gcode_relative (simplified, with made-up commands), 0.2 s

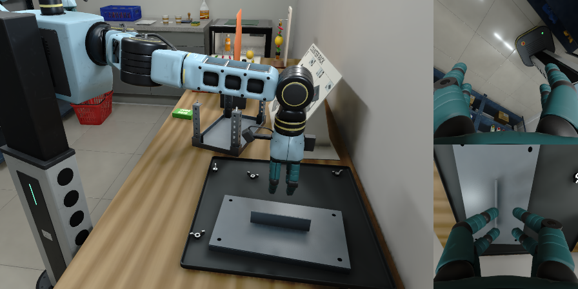R -28 -747 987, 3 3 -100, 94 35 4, 20, tips 19 -18 131, 19 18 131, -19 18 131, -19 -18 131. L 310 269 1174, 0 0 -100, -48 -88 0, 112, tips 19 66 131, 19 -66 131, -19 -66 131, -19 66 131. Base. Camera -597 -903 1404, 76 42 -49, 49 -87 0

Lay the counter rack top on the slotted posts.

T1 G91 G1 X-9.7 Y-4.9 Z-1.5 A-0.2 B0.7 C-1.6 S19.7
